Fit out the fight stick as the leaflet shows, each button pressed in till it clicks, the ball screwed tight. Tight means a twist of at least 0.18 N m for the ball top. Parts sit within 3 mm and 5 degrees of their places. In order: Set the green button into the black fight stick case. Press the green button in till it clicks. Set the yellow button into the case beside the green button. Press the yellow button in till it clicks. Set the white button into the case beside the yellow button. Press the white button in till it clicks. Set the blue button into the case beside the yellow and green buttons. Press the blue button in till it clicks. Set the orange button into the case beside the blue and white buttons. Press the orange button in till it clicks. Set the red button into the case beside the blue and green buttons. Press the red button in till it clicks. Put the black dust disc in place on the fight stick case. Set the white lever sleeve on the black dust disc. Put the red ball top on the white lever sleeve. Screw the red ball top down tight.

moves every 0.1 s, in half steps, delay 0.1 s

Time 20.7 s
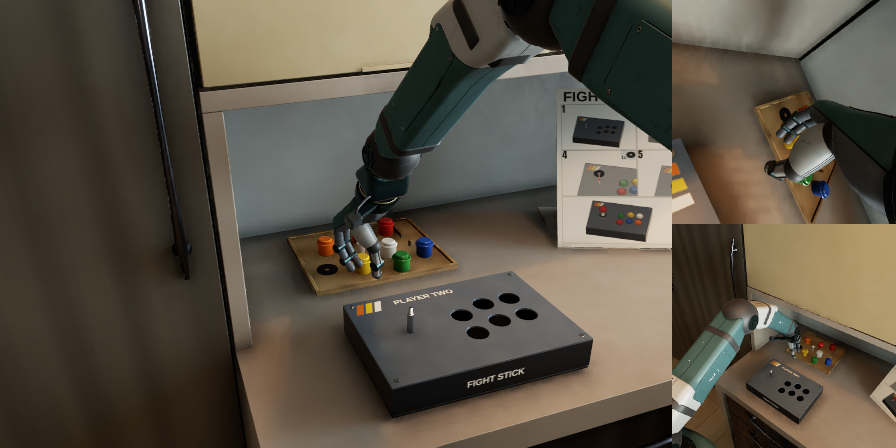C525 R506616462521598502438512577041t515519624i524575625m506575625e544509375

hold
hold
hold
R496506500496510506500
R494512500492520510500
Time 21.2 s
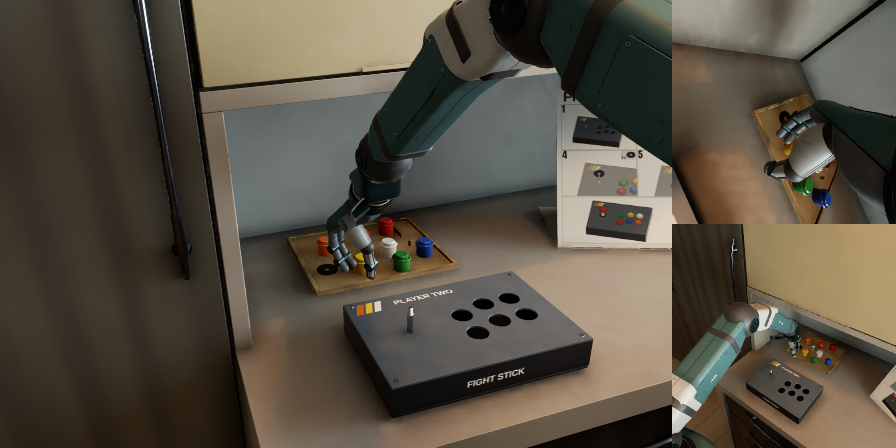C525 R505617462520598501439512579041t515519624i524575625m506575625e543511376

R494518500492522510500
R496518498494516508500
R498518498498508504500
R500518498
R502514496
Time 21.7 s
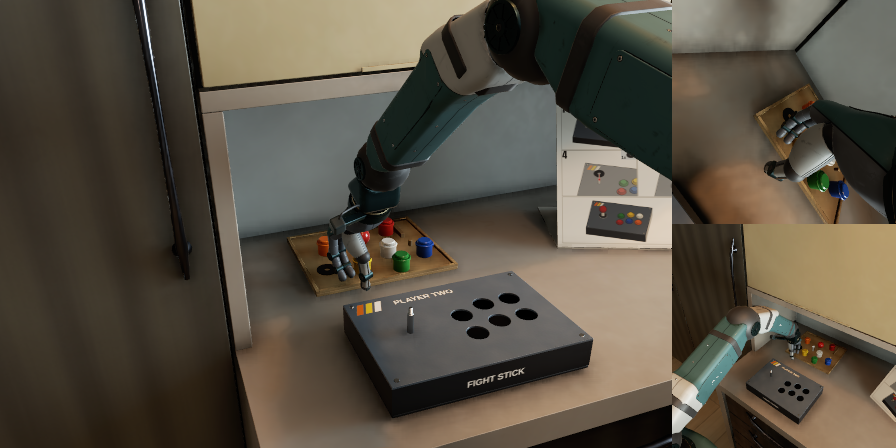C525 R503622462514599494448512585041t515519624i524575625m506575625e543515377

R504506490
R509502482
R513502475
R520502465
R522504459498502500500
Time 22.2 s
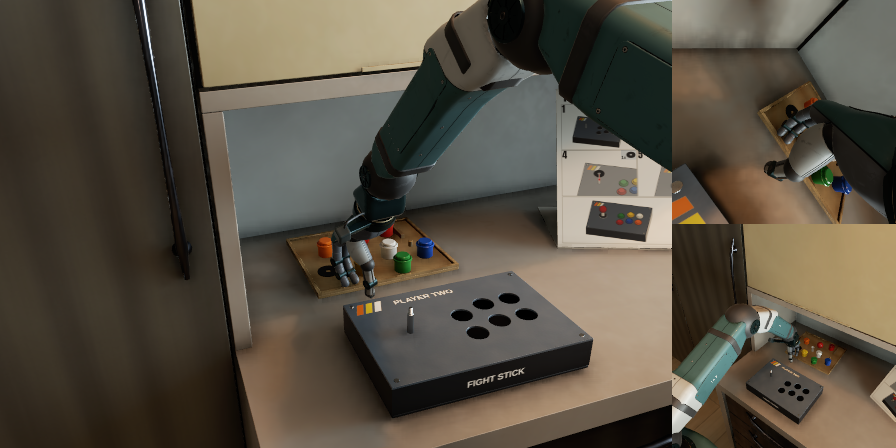C525 R506623457514599495448512585043t515519624i524578626m506575625e543510375

R520504463i500496500
R517504471i500495499
R515502477
R511502482i500494499m501499500
R504498494
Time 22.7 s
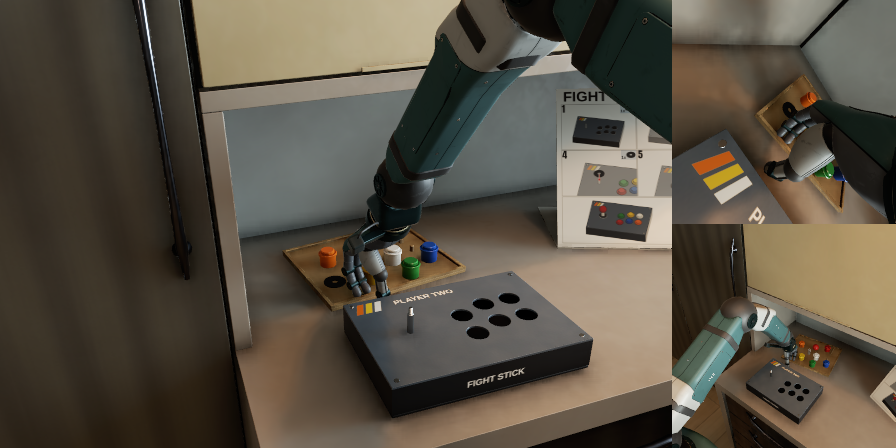C525 R510623450514599494449512585042t515518624i524576625m506575625e545505373

R500490506
R500476506500500500500
R504460504i500500501
R522448507502506502500i500502501m499500500
R543442516502514504500i500503501
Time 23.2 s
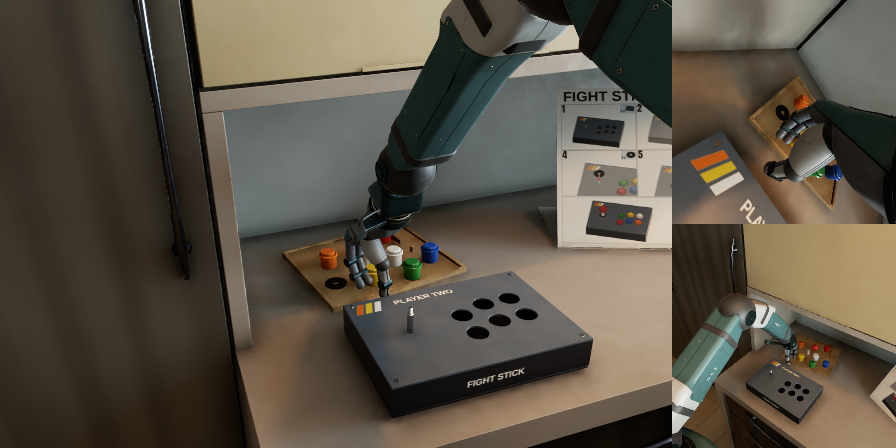C525 R512615451513599495451511586041t515518625i524573625m507575625e547500371

R569450523504522506500i500502500
R587458528506526508500
R595464528506528508500
R595464530506528508500
R589466528506526508500
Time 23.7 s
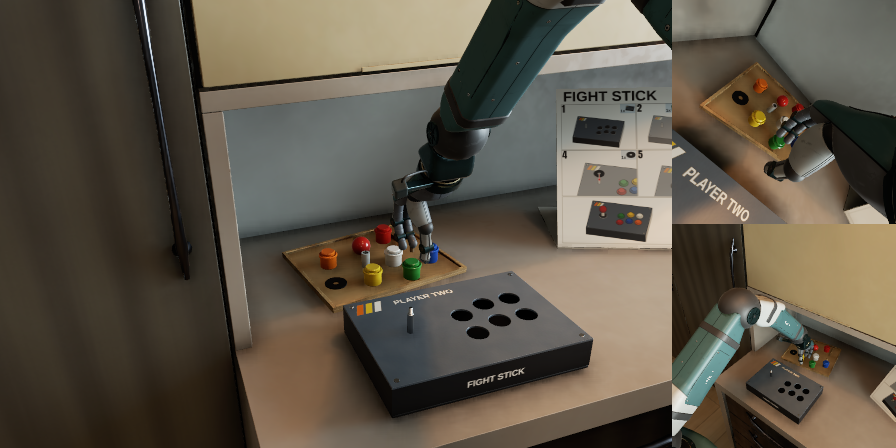C525 R532604458505600497471504596042t515518625i524575626m506575625e558492369

R581472526506522506500
R567476521504518504500
R551482516502514504500
R530490509502508502500
hold
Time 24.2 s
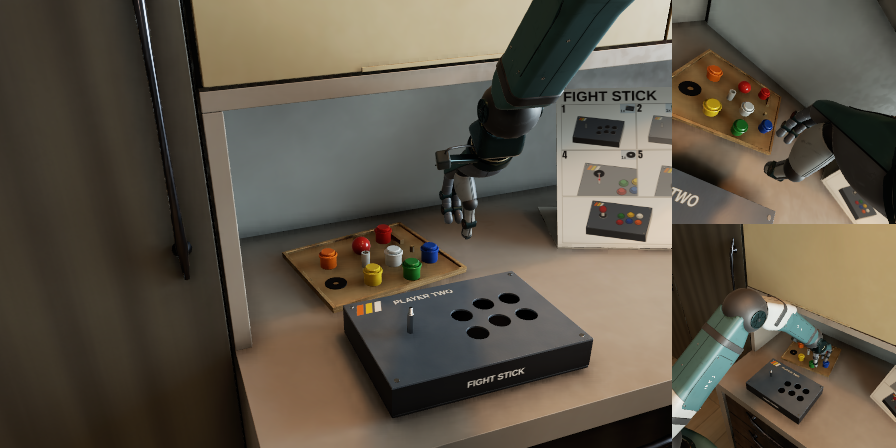C525 R547598463500600500486500599042t515518625i524575626m506575625e565489369

hold
hold
R492508502502496498500
R484516505502492496500
R472526509504486494500
R464534510504482492500
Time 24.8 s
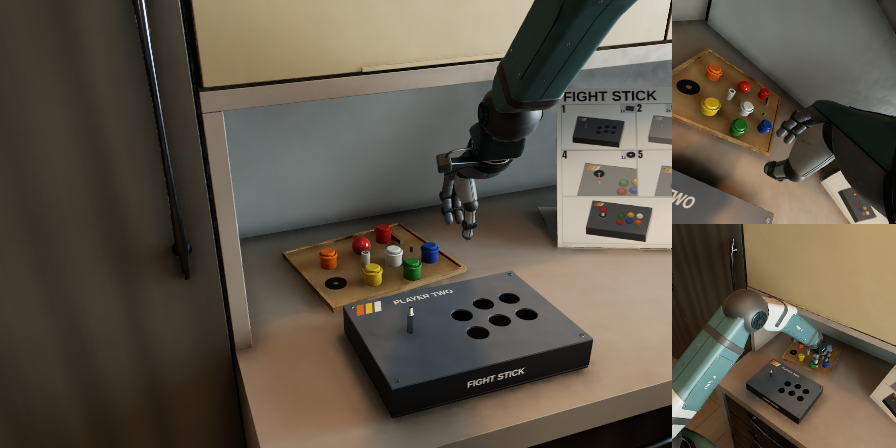C525 R545601464502600501482499598042t515518625i524575626m506575625e563491370

R453542512507476488500
R447548514509474488500
R451544512508476490500
R460536508506480490500
R468528507506484492500
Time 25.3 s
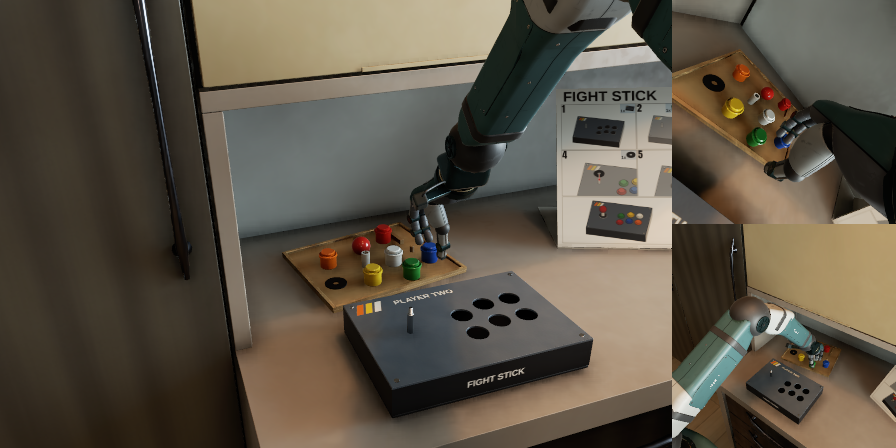C525 R534611468511599508462496592042t515518625i524575626m506575625e557501375

R474522505504490496500
R486512503502494498500
hold
hold
hold
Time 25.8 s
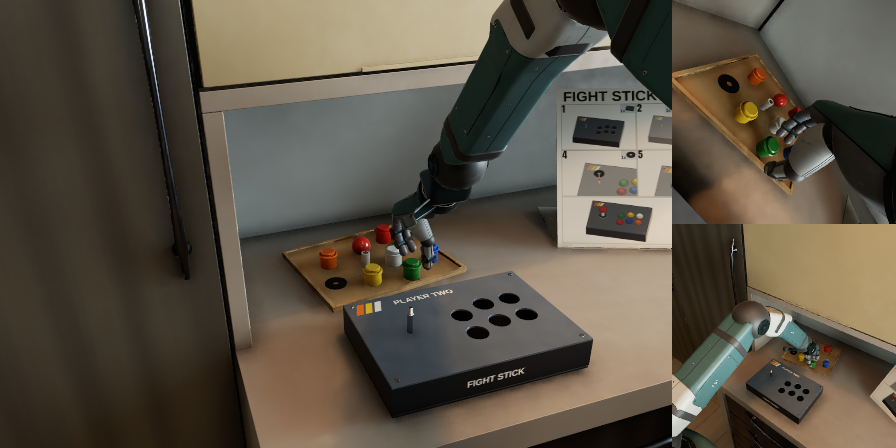C525 R530615469513598512455495589042t515518625i524575626m506575625e555504376

R494506506
R490514510
R490522510
R492522504502498500500t500505500i500495500m500495500
R496520502
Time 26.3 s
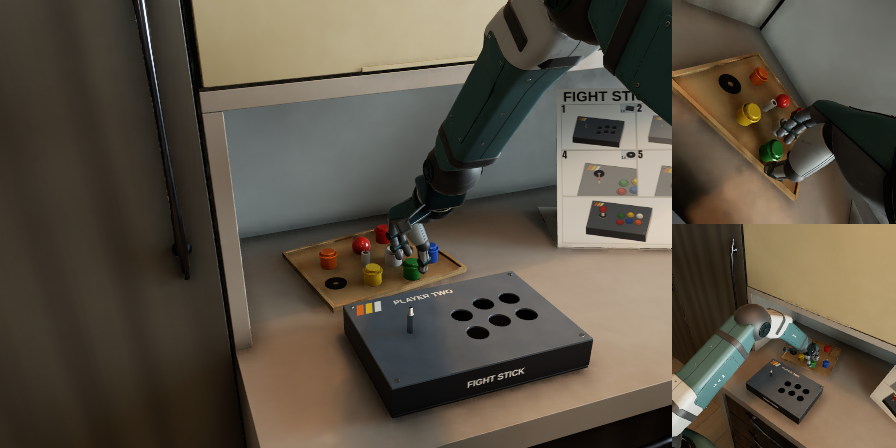C525 R528619470513598512455495589040t515519625i524574626m506574625e554508378

R498516500500500500500t500505500i500494500m500495500
Rt500505500i500494500m500495500
R500502500t500504500i500494500m500495500
Rt500505500i500494500m500495500
Rt500499500i500494500m501500500
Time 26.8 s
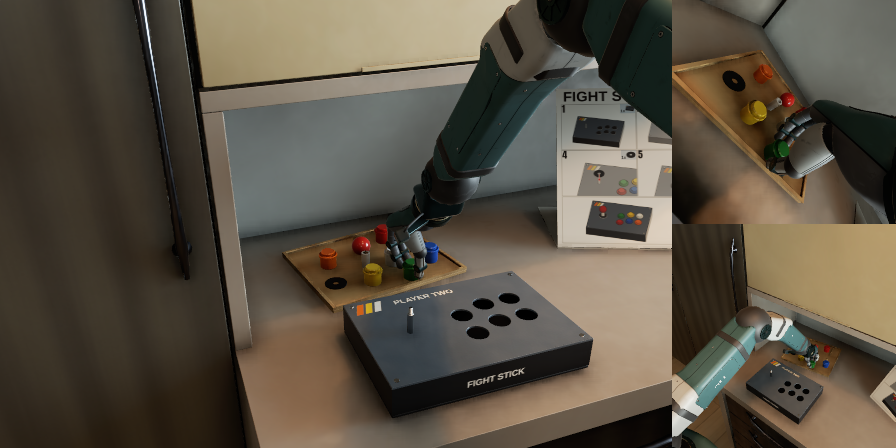C525 R527621470513598512455495589026t515525625i524565626m506567626e554509379

Ri500496500
Rt500506499i499498499m500497499
Rt501510498m500496499
R500498500t501508498i499500499m500497499
R500486500i500498499
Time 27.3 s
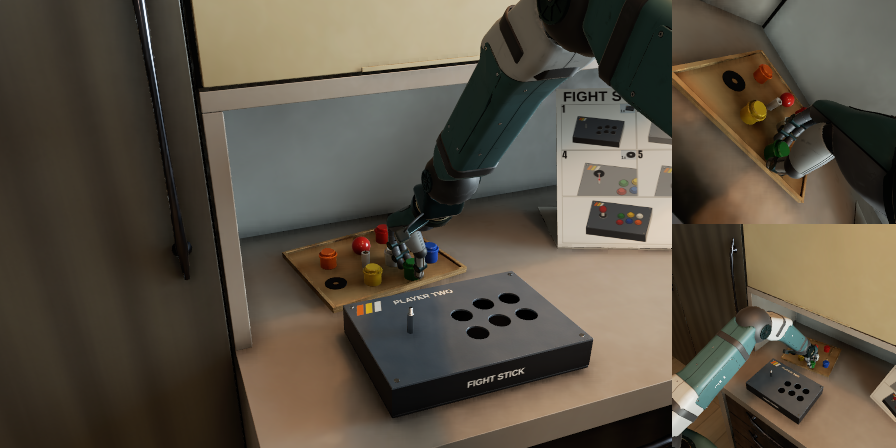C525 R527621470513598512455495589025t515526624i524564625m507567626e554509379

R502472496t500505499i500497499m500497499
R507464476504500502500
R512464454506502504500t500506499m499496499
R515462435510502504500
R519462421510502506500
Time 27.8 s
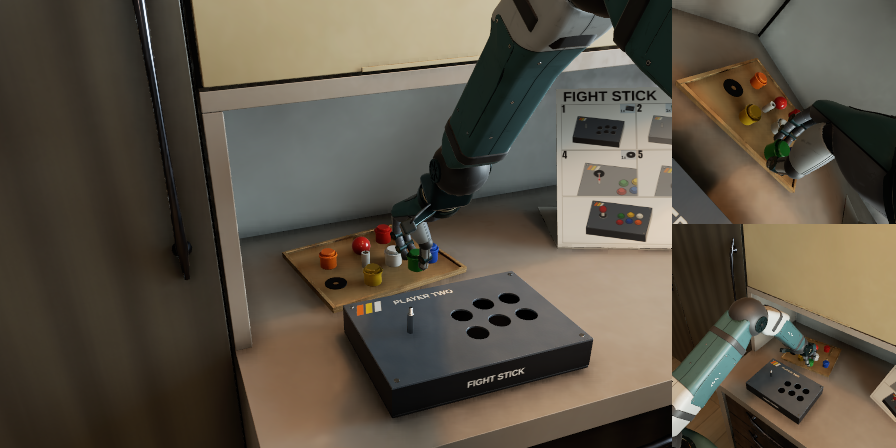C525 R530613462511598517456490589025t515526624i524564625m506566625e556497373

R522470413512504507500
R524480409512504507500t500507499i499496500
R522490407512504507500t500508499
R522498409512504507500m500496499
R520500417510502506500
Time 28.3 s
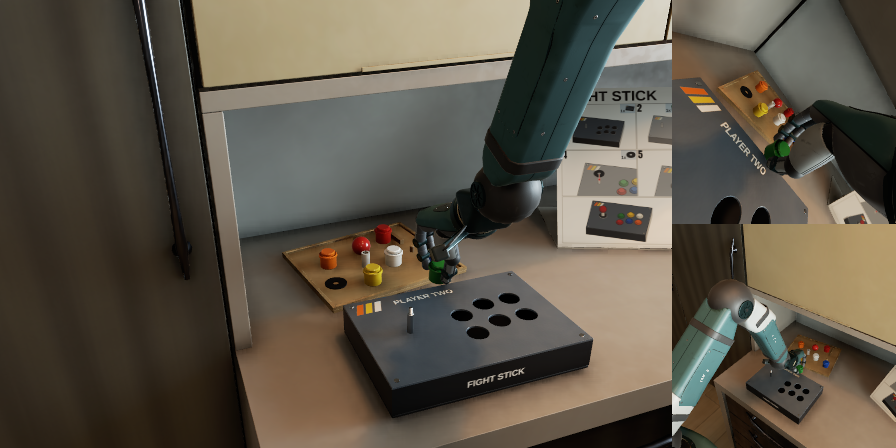C525 R535608439505596528460477588024t515526625i524564626m506566626e558484363

R519502429508502504500
R514502445508502504500
R512502456506502504500
R507502466
R507500474502500502500
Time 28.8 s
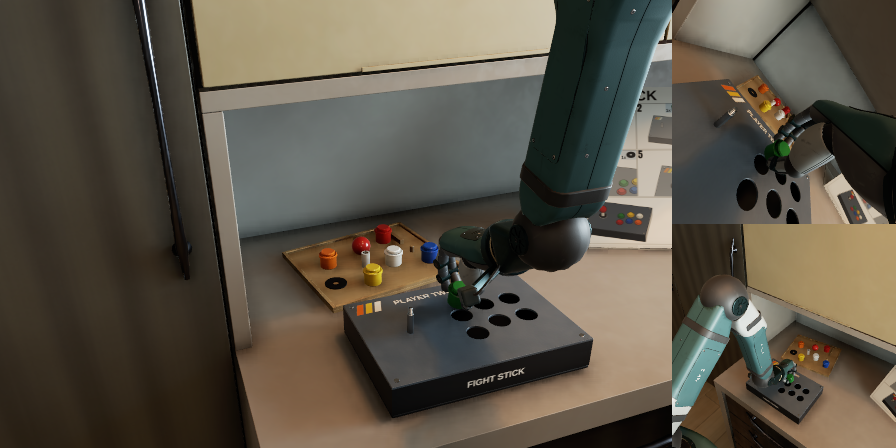C525 R539608425502594534462470587024t515526625i524564626m506566626e559481360

R503500486
hold
hold
R502500500500500500500
hold
R500502500
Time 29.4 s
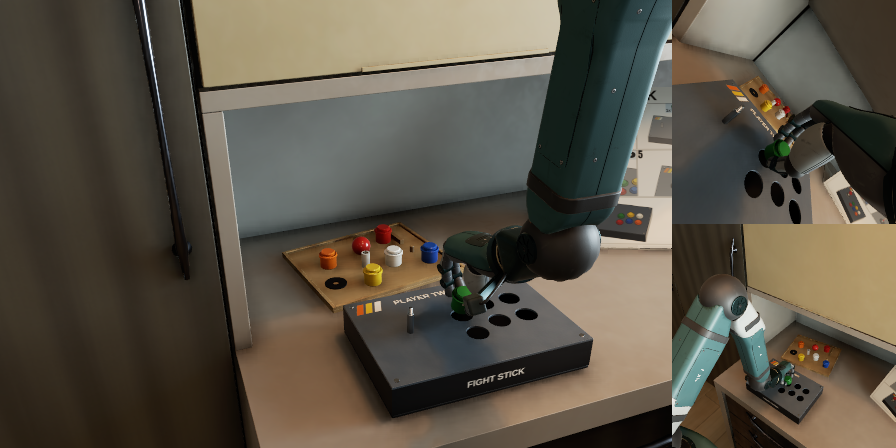C525 R539608423501594534462469587024t515526625i524564626m506566626e559481360

R500512500500502502500
R500520500500502504500
R502518496
R504510492498500500500
R502504494490500498500
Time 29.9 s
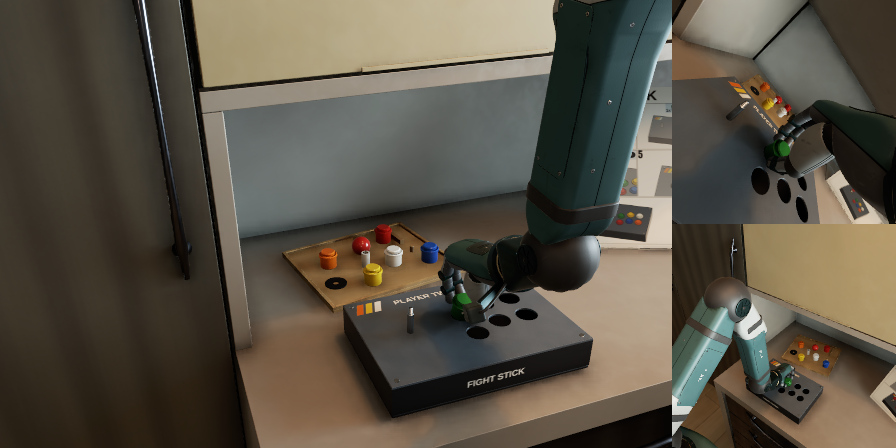C525 R539611423500594534464468588024t515527625i524564626m506567626e558484363

R500504502482498493500
R498506508476496489500
R498506510472496489500t500505499i499494498m500494498
R496508510474496489500
R496508510478496491500
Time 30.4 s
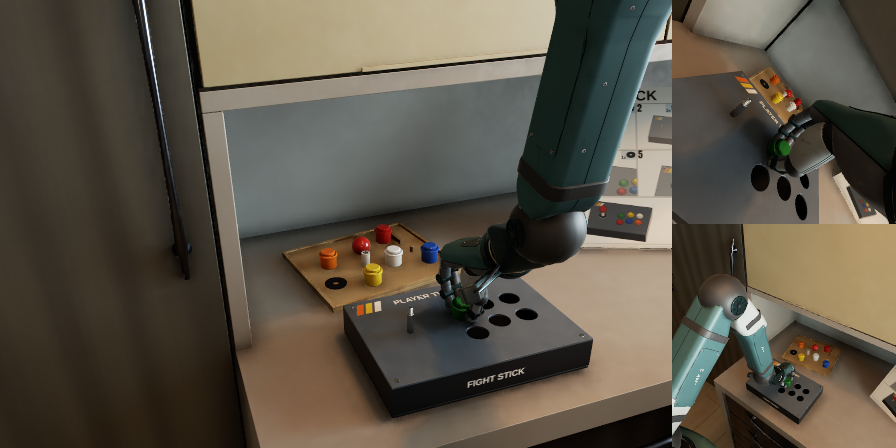C525 R539612423507598517460487591023t515527624i524564626m506566626e559481360

hold
R500504502496498498500
Ri499497499m500497499
R500504500500500500500
Rt500505499i500497499m500498499
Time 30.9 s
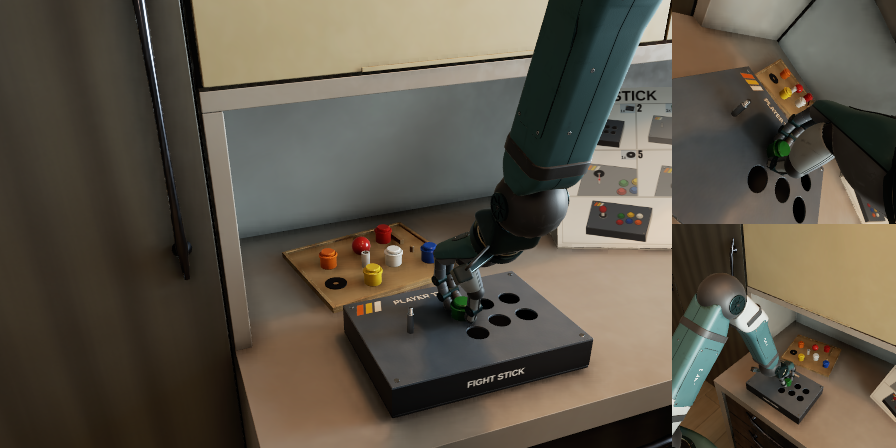C525 R539612424510599509458496591023t515526625i523563625m506565625e559480359

Rt500502500i500499500m500499500
R502502500t500499500i500501500m500501500
R502500500t500496500i500503500m500503500
R500498500t500494500i500505500m500505500
R500496500t500490500i500511500m500509500
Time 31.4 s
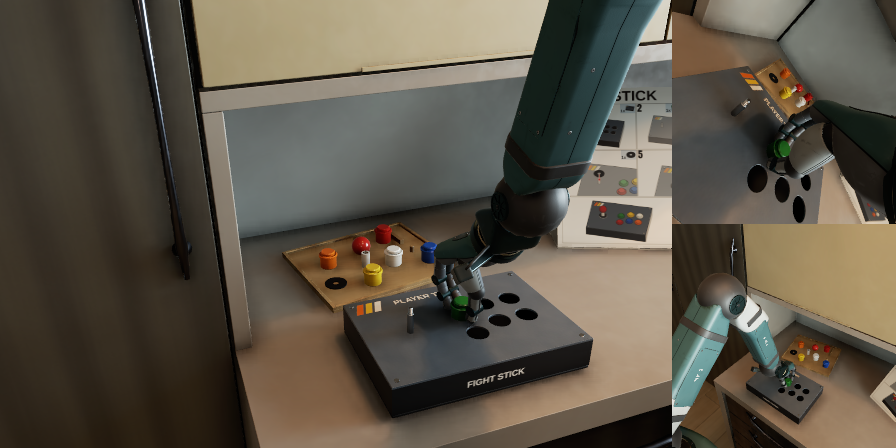C525 R539612424510599509458496591030t515523625i524567626m506569626e559480359

R500492500t500493500i500509500m500506500
R502488500498506504500t500498500i500505500
R502486498494512508500
R509488480489520512500t500502500
R514494463489524516500
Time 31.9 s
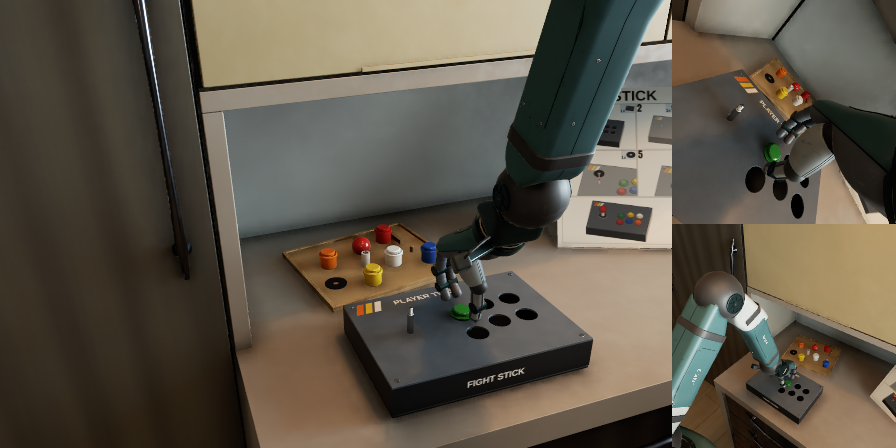C525 R540609422505600504466498594042t515518625i524575626m506575626e560478357

R511502466491518512500
R507510482496510506500
R502518494
R502522496
R502530496
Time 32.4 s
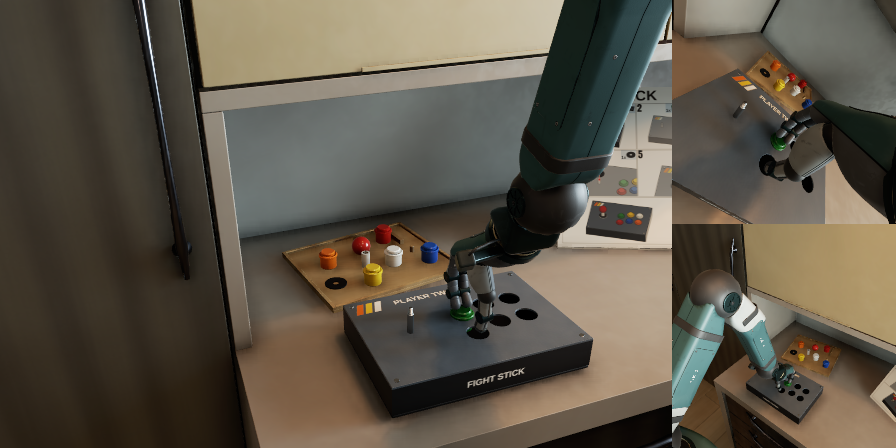C525 R541610417499600502475498597041t515519625i524574625m506574625e561477356

R502538496
Rm501501501
R502536494m501502501
Ri500502501m501503502
hold
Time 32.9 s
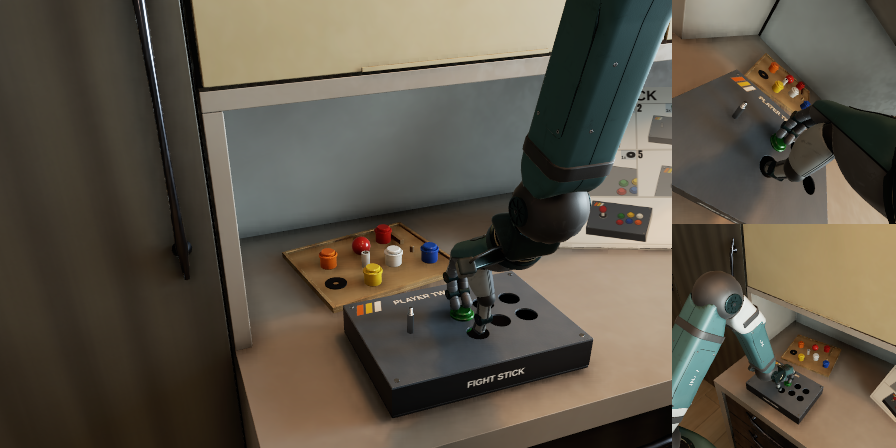C525 R541611418498600505475495597039t515519625i524573624m506572624e560478357

R504532492i500504502m501504502
R504516492
R502498496i500504502m501505503
R496492508i500503501
R489488522494498498500
R478490541i500499500m500500499
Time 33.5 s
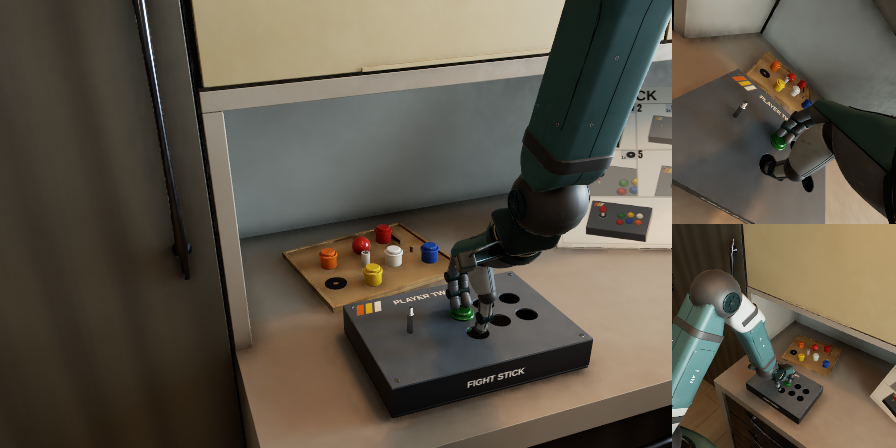C525 R540609418499600501475499597044t515519625i524577626m507577627e561477356

R467494561498496500500i500498499m500498499
R457500578500494500500m499498499
R450504588500494500500
R448510594500494500500
R446514594
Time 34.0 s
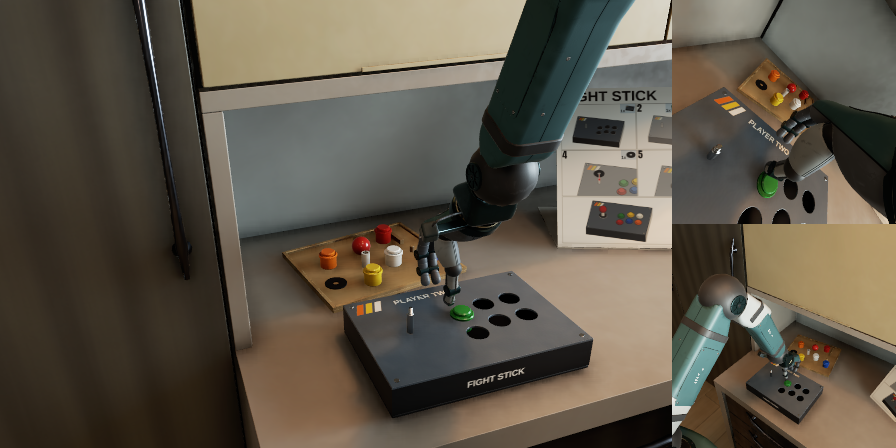C525 R530609437500600499471501596042t515519625i524575625m506576626e556485363

R446516594502496500500
R450518590502496500500
R457516578
R463514564502498502500
R472512549
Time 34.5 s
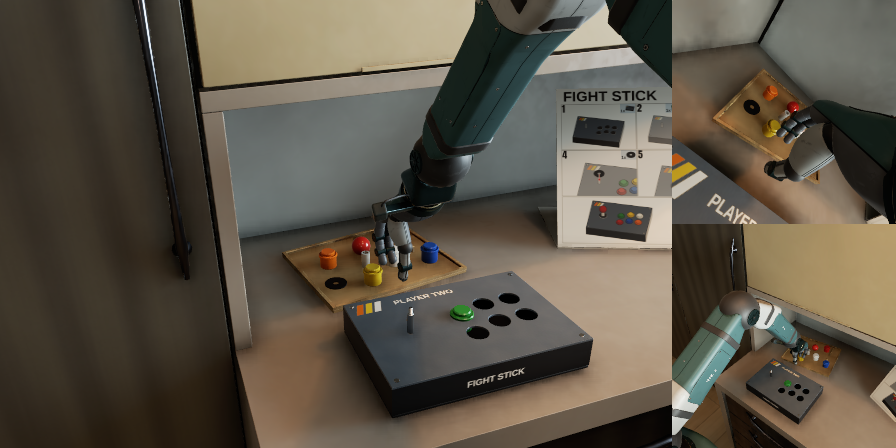C525 R517613459500600499468501595042t515519625i524575625m506576626e550501373

R480512535
R489508520502498500500
hold
R500500500
hold
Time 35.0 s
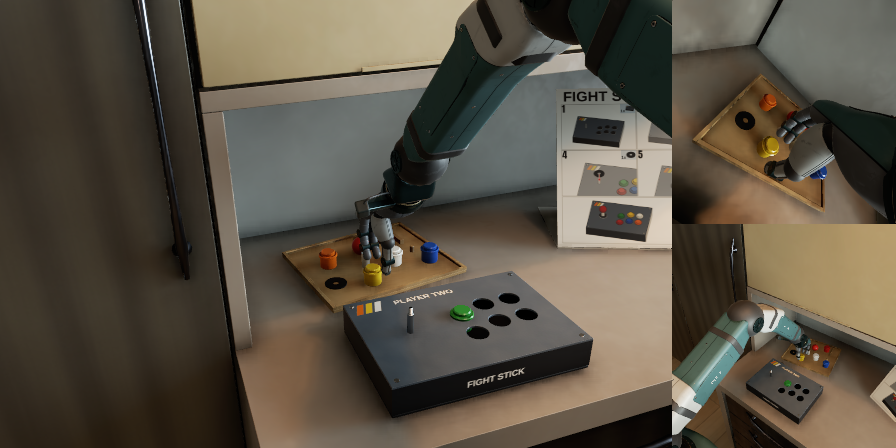C525 R514615466500600500467500594042t515519625i524575625m506576626e549506376

R498502502
R492508504
R486516507
R488520509500498500500
R492524506t500505500i500495500m500494500
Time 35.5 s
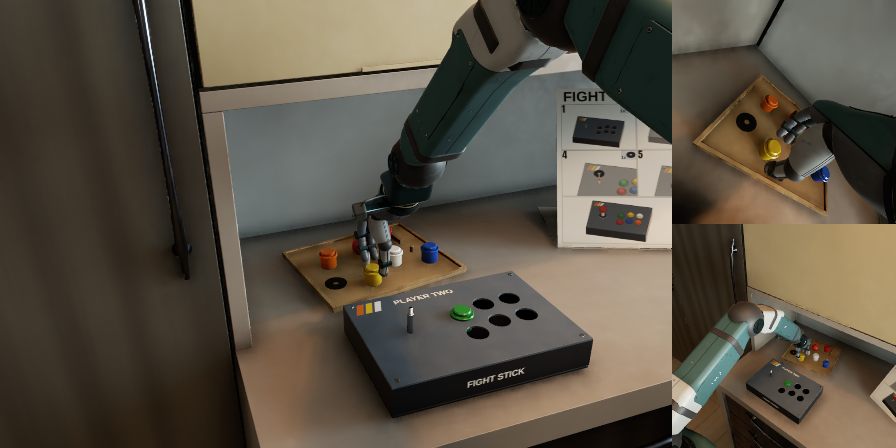C525 R512617467500600500466500594042t515519625i524575625m506576626e548510377

R496520502
R498516500t500505500i500495500m500494500
Rt500505500i500495500m500494500
R500502500t500505500i500495500m500494500
Rt500505500i500495500m500494500
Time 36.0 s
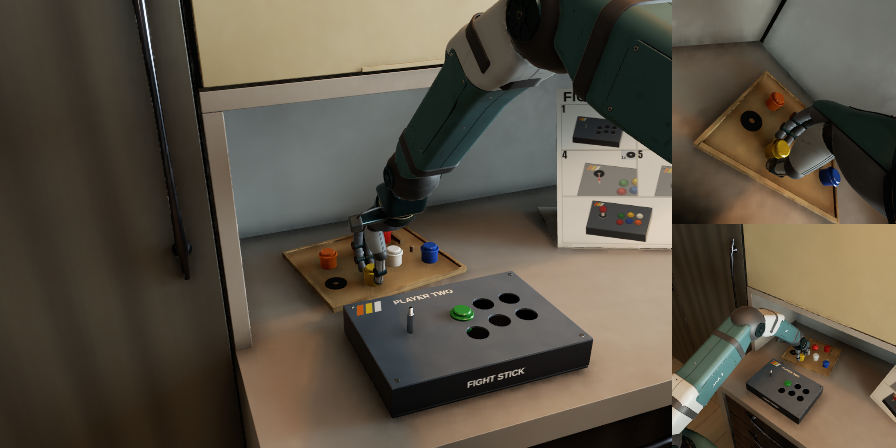C525 R511621467500600500466500594028t515525625i524568625m506568626e547512378

Rt500500499i500495500m500499499
Rt500503499i500499500m500497499
Rt500508498i499499499m500496498
Rt501510498i499499499
R500498500i499498499
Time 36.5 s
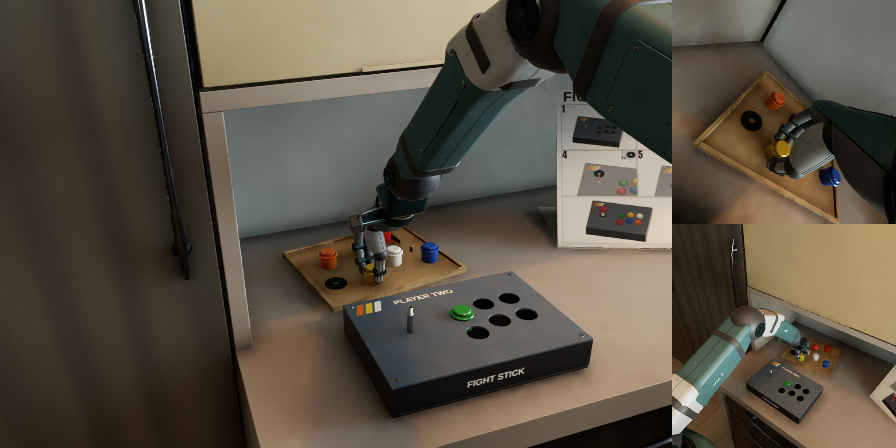C525 R511621467500600500466500594024t515526624i524566625m506565626e547512378

R500486500t500507499m500496499
R504472494i500497499
R521464479504502502500
R538464462508504502500
R554466444512506505500
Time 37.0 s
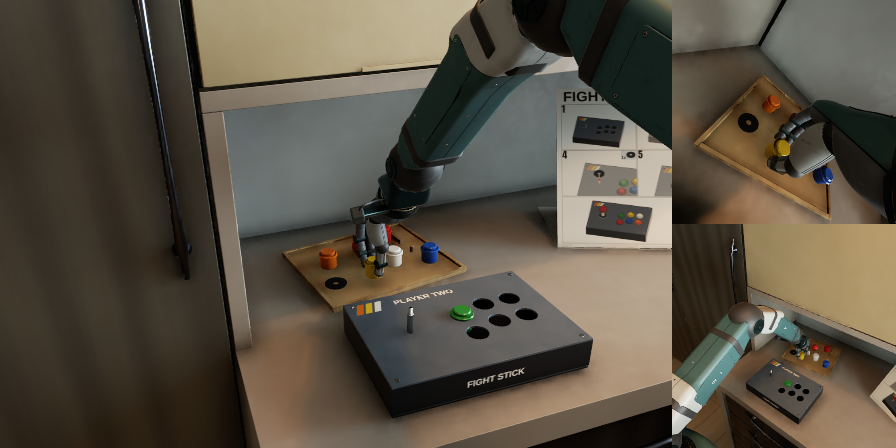C525 R514616464499600502467498594024t515527624i524566625m506566626e550503374

R565466435514508505500
R569468429514508505500
R571474427514508503500
R571482425514508503500
R571486427514510503500
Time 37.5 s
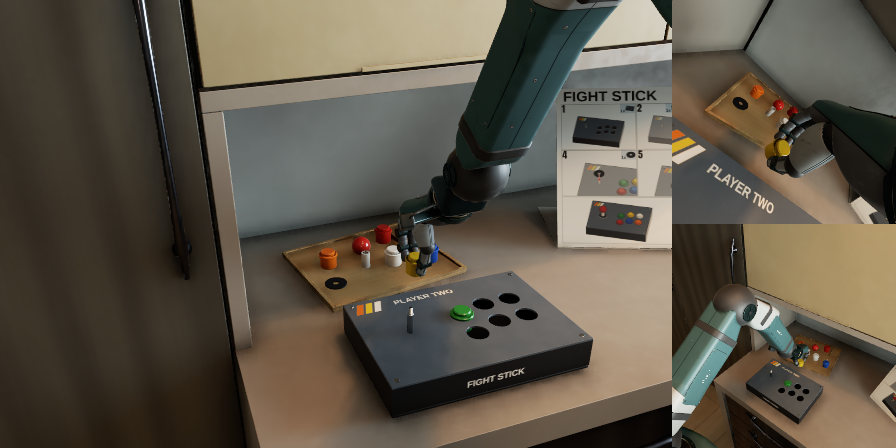C525 R531607447496599516474484595024t515527624i524566625m506566626e558486365

R565490435512510503500
R556494444512510503500
R544502456508508502500
R536508466506506500500
R527512475504504500500
